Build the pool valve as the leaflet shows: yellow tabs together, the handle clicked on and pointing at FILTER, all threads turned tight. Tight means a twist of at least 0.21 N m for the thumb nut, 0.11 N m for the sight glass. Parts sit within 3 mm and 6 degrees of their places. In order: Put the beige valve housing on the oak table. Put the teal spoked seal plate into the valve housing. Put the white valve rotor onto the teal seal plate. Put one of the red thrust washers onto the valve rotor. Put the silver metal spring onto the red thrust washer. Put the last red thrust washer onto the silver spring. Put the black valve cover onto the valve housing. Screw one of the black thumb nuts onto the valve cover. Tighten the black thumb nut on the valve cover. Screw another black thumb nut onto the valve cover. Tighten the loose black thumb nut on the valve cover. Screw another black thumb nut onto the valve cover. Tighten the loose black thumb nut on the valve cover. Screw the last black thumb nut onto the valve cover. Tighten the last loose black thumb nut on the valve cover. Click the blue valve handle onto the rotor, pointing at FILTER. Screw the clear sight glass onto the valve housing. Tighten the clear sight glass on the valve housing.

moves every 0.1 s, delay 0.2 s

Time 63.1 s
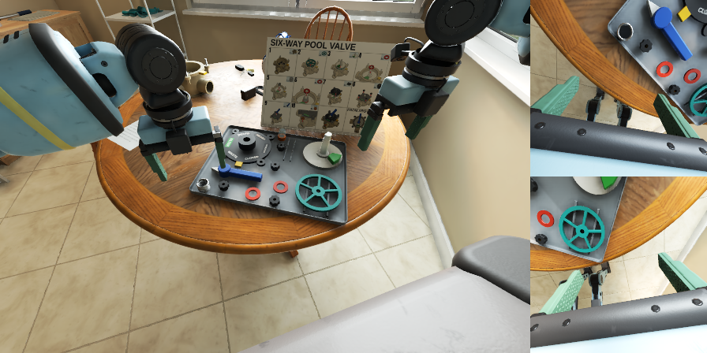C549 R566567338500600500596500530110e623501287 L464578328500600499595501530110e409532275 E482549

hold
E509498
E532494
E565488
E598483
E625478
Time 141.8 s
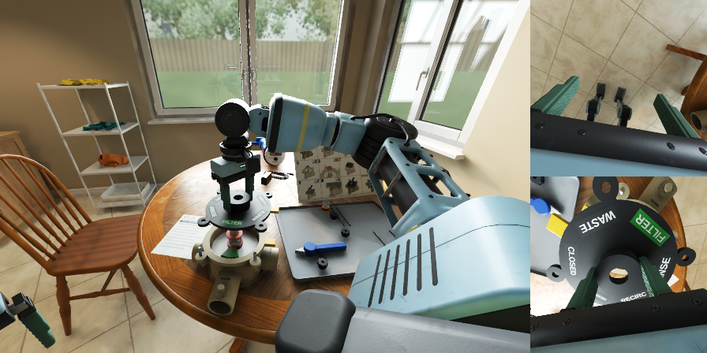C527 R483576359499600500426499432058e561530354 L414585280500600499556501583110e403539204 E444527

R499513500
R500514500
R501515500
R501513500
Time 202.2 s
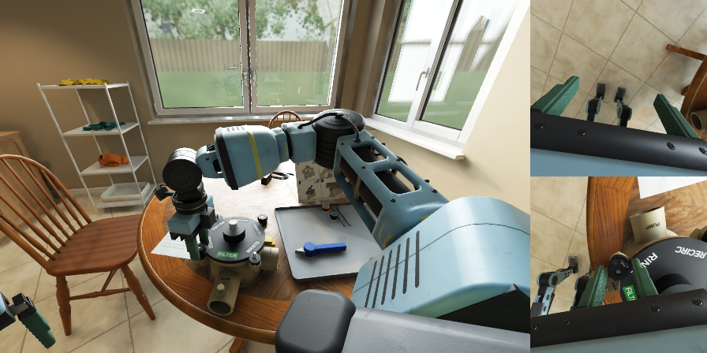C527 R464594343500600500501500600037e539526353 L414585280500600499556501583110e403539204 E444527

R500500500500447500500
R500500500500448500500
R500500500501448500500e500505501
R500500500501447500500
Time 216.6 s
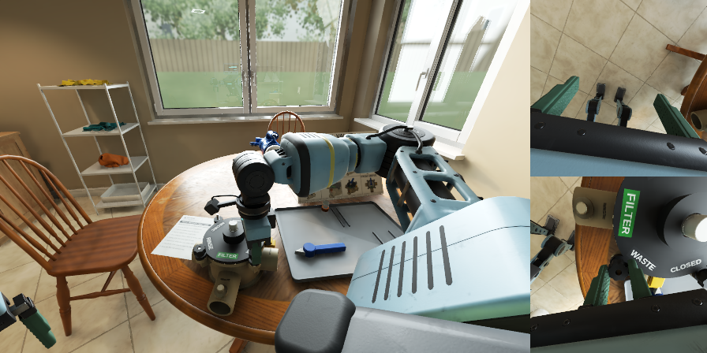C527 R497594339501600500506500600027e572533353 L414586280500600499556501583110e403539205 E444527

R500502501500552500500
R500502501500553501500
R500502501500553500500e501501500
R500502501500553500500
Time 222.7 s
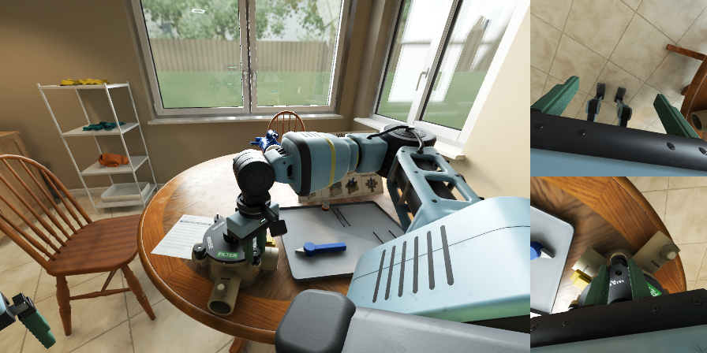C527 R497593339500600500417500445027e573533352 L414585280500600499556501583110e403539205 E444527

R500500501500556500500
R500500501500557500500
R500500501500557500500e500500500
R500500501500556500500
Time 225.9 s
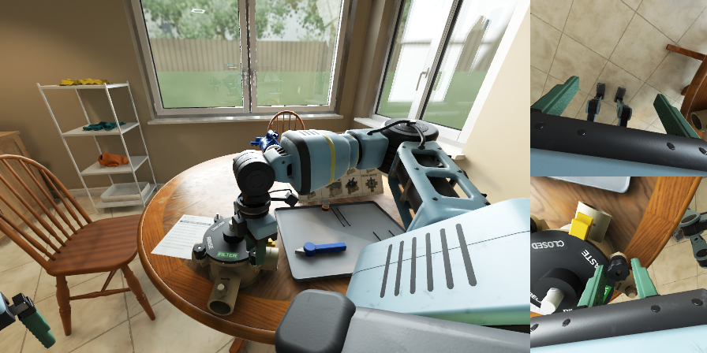C527 R497594339500600500561500421037e573530352 L414585280500600499556501583110e403539204 E444527

R500501500500448500500
R500500500500448500500
R500500500500447500500
R500500500500447500500
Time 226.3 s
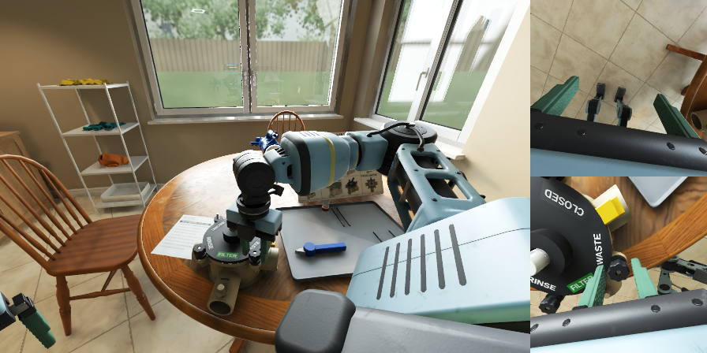C527 R497594339500600500599500485037e573531352 L414585280500600499556501583110e403539204 E444527

R500500500500448500500e500504501
R500500500500448500500
R500500501500448500500
R500500500500447500500
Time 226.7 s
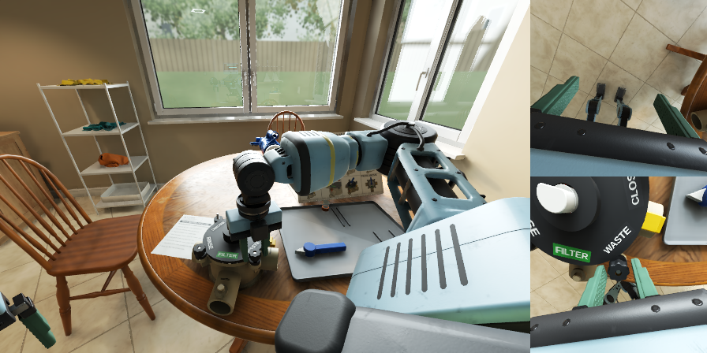C527 R497594339500600500586500551037e573532352 L414585280500600499556501583110e403539204 E444527

R500500500500447500500
R500500500501447500500
R500500500501447500500e499502500
R500500500500448500500
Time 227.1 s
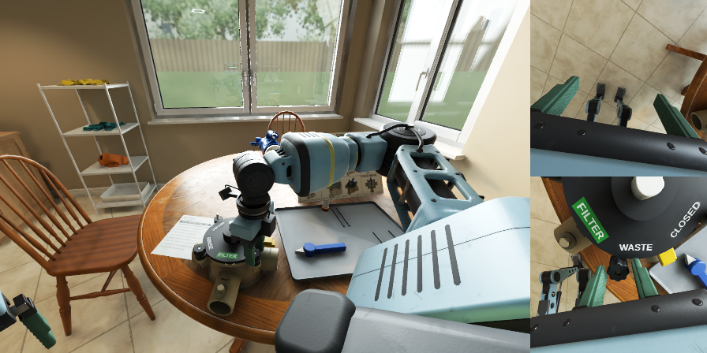C527 R497594339500600500514500599037e573532352 L414586280500600499556501583110e403539204 E444527

R500500500500448500500
R500499500500448500500
R500500500500447500500e501504501
R500500500500448500500
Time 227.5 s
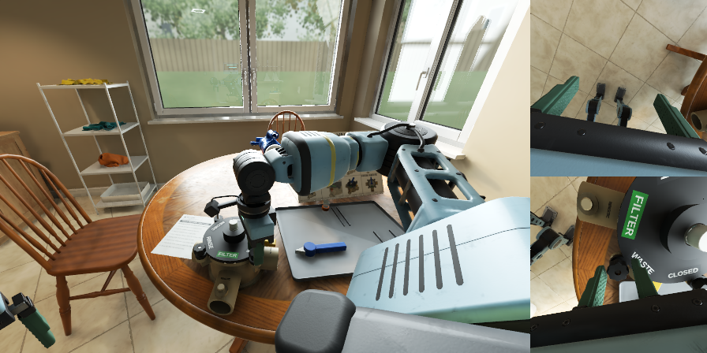C527 R497594339500600500448500586037e573532352 L414585280500600499556501583110e403539204 E444527

R500501500500448500500
R500500500501447500500
R500500500501447500500
R500500500500447500500
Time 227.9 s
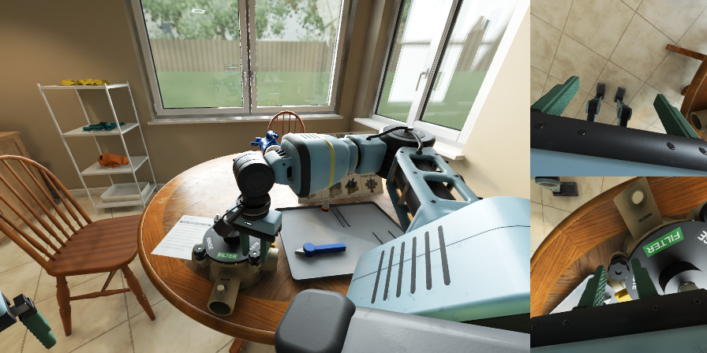C527 R497594339500600500403500524037e573533352 L414586280500600499556501583110e403539204 E444527

R500500500500448500500e500503500
R500500500500448500500
R500500500500447500500
R500499500500447500500
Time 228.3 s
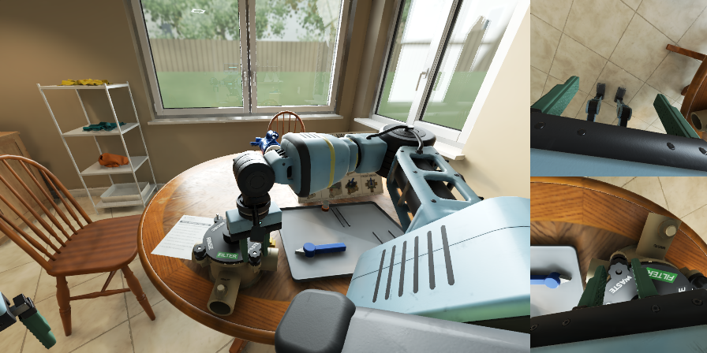C527 R497594339500600500420500440037e573533352 L414585280500600499556501583110e403539204 E444527

R500500500500451500500
R500500500500470500500
R500500500500489500500
hold
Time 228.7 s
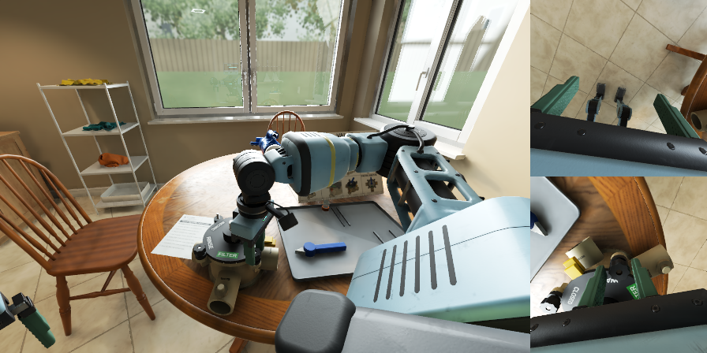C527 R497594339500600500472500404037e573533352 L414585280500600499556501583110e403539204 E444527

hold
R500500500500500500463
hold
hold
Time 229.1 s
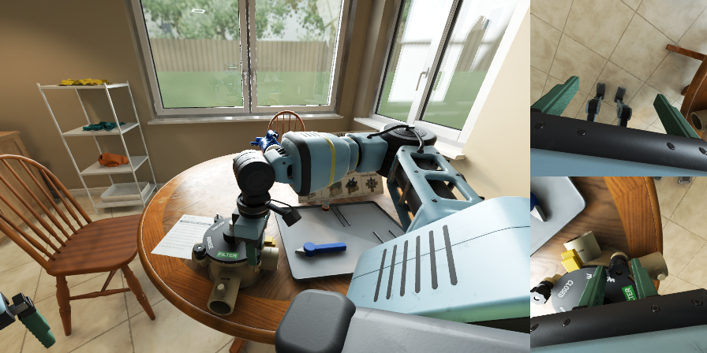C527 R497594339500600500474500403037e573533352 L414585280500600499556501583110e403539204 E444527

hold
R500500501501504500500
R500500501501522500500e501504501
R500500501500542500500
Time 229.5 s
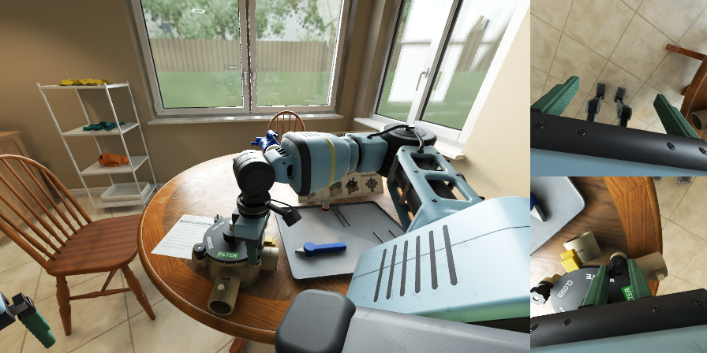C527 R497594339500600500472500404028e573533352 L414585280500600499556501583110e403539204 E444527

R500500501500551500500
R500500501500553500500
R500500501500553500500
R500500501500553500500
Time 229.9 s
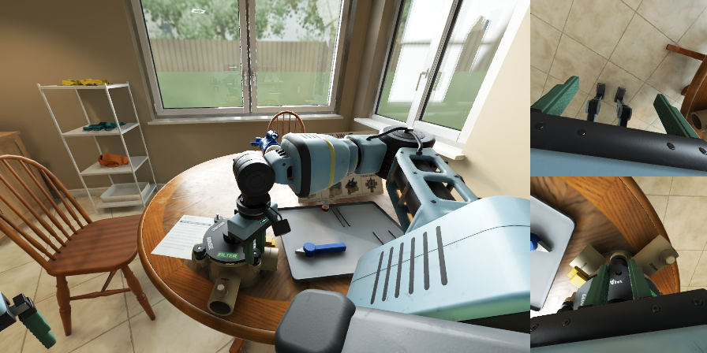C527 R497594339500600500424500435028e573533352 L414586280500600499556501583110e403539205 E444527

R500500501500553500500e499501500
R500500501500552500500
R500500501500553500500
R500500501500553500500
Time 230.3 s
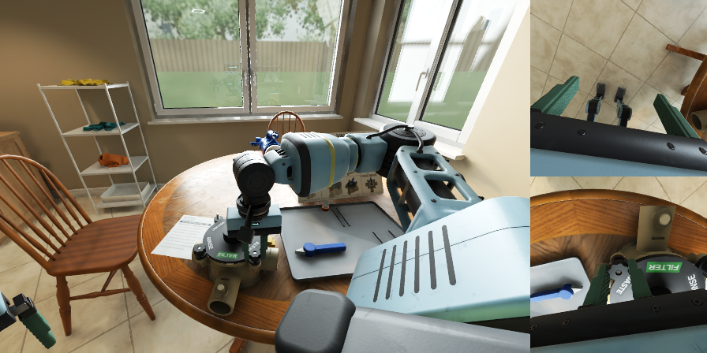C527 R497594339500600500400500508028e573533352 L414585280500600499556501583110e403539205 E444527

R500500501500553500500
R500500501500553500500e500501500
R500500501500553500500
R501500501500553500500
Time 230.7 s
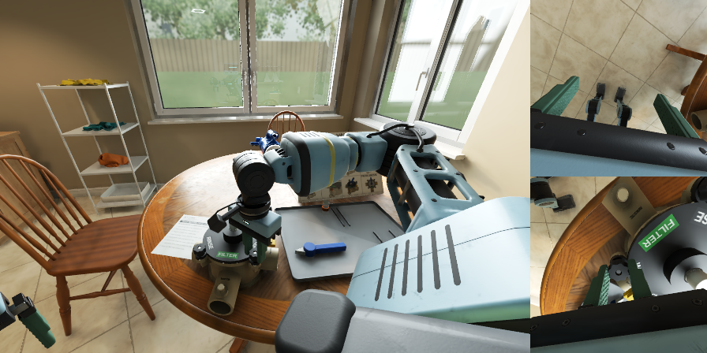C527 R497594339500600500443500582028e573532352 L414585280500600499556501583110e403539204 E444527

R501500501500553500500
R500500501500553500500
R500500501500553500500e501503501
R500500501500553501500
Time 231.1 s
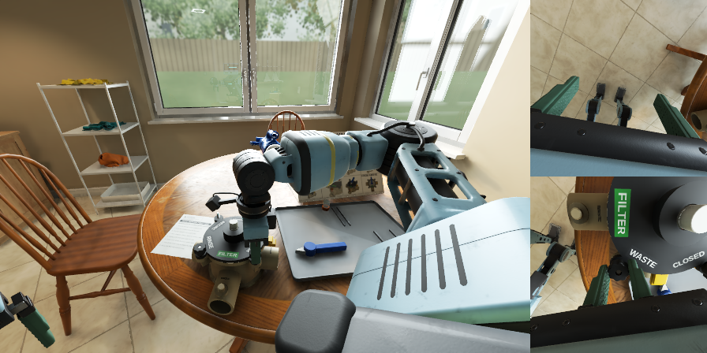C527 R497593339501600500518500598028e573531352 L414585280500600499556501583110e403538204 E444527

R501500501500553501500
R500500501500552500500
R500500501500552500500
R500500501500553501500
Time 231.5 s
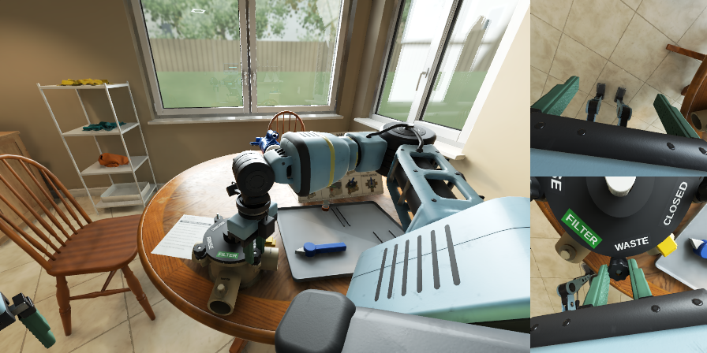C527 R497594339501600500576500565028e573532352 L414585280500600499557501583110e403539205 E444527

R500500501500553501500
R500500501500553500500e501501500
R500500501500552500500
R500500501500553501500
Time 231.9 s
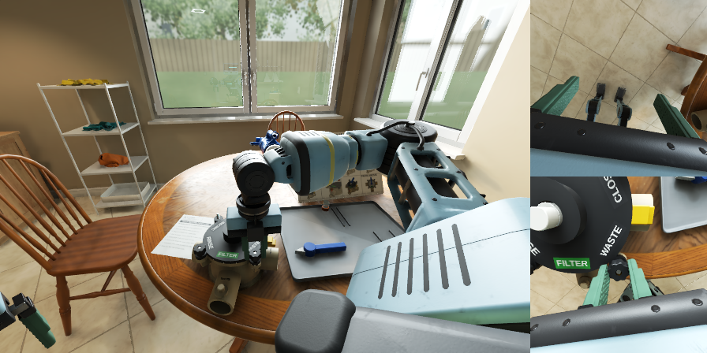C527 R497594339501600500598499482028e572531352 L414585280500600499556501583110e403539205 E444527

R500500501500553501500
R500500501500549500500e500500500
R500500501500531500500
hold
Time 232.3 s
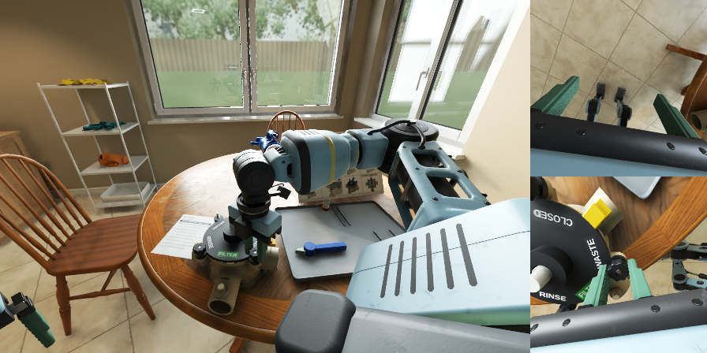C527 R497594339501600499559499419028e573530352 L414585280500600499556501583110e403539205 E444527

R500500501501502500500
hold
hold
R500500501500500500510
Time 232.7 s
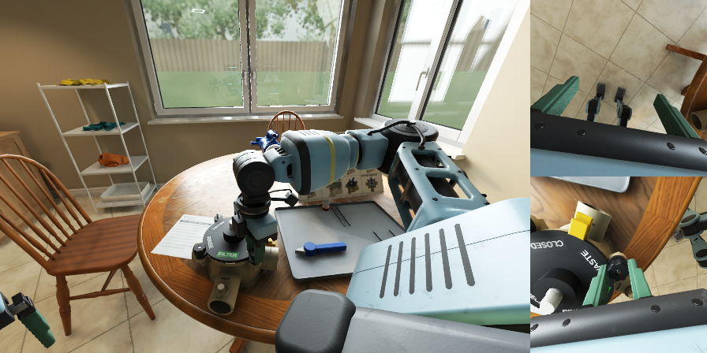C527 R497594339501600500550499413028e573530352 L414585280500600499556501583110e403539204 E444527

R500500501500500500509
hold
R500500499501499500500
hold
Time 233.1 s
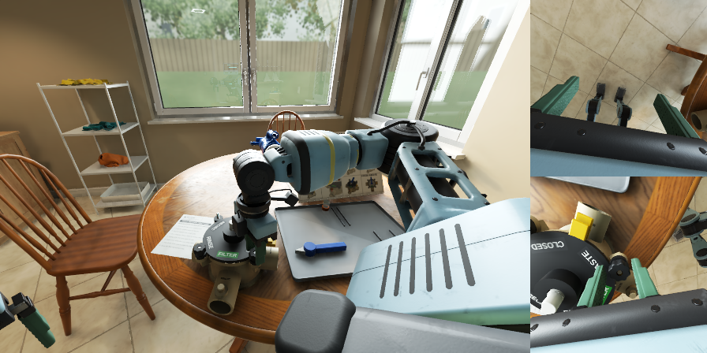C527 R497594339500600499550499413037e573530352 L414585280500600499556501583110e403539204 E444527

hold
R500500500500496500500
R500500500500478500500
R500500500500459500500
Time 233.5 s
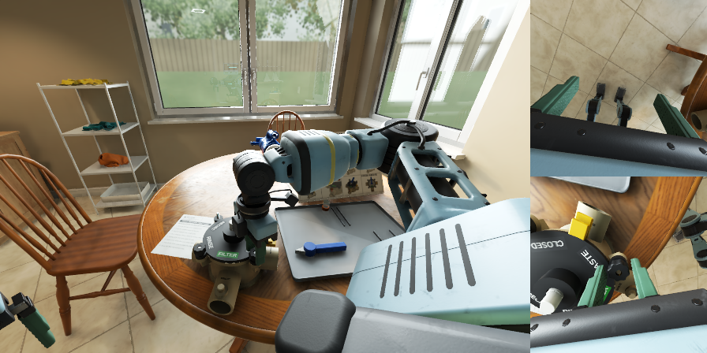C527 R497594339501600500551500414037e573530352 L414585280500600499556501583110e403539204 E444527

R500500500500450500500
R500500500500447500500e501505501
R500500500500447500500
R500501501500448500500
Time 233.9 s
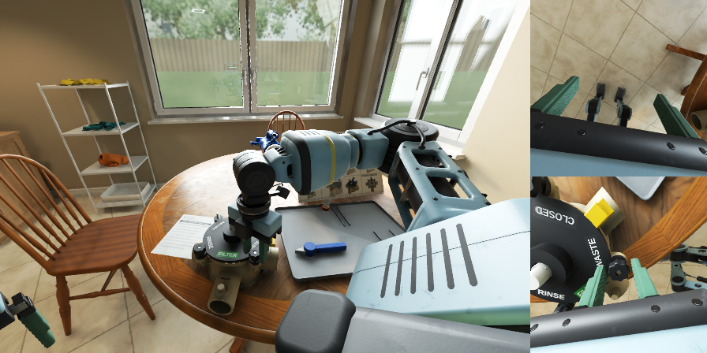C527 R497594339500600500594500467037e573531352 L414585280500600499556501583110e403539204 E444527

R500500501500447500500
R500500500500447500500
R500500500500447500500
R500500500500448500500e499502500
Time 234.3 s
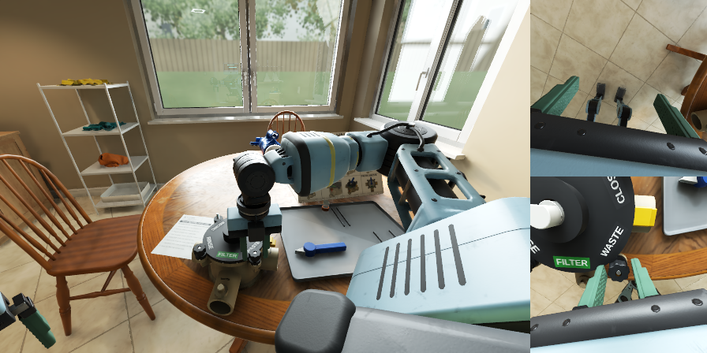C527 R497594339500600500590500544037e573531352 L414585280500600499556501583110e403539204 E444527

R500500500501447500500
R501500500501447500500
R500499500500447499500
R500500500500448499500e499501501
